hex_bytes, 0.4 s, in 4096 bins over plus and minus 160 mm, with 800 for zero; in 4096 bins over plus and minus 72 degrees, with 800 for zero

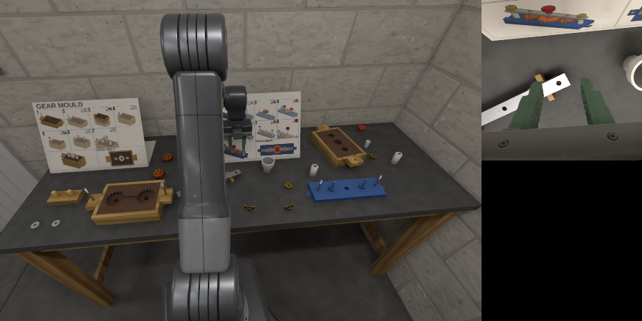R -15 569 685, 0 100 6, 100 -1 9, 40. Base. Camera 705, 0 69 73, 100 0 0

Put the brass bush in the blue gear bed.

A1538D8228087D87FAA20800800800
